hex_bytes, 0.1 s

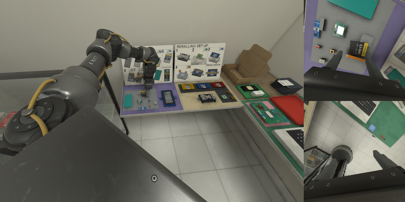R 594 163 -10, 0 100 0, 80 0 -60, 110. L -41 594 587, -12 99 0, -21 -3 98, 70. Base. Head 37 51. Camera 1391, 0 77 63, 100 0 0

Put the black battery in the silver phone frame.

80080080080080080000082781482A7DB84779B5D1800800800800800
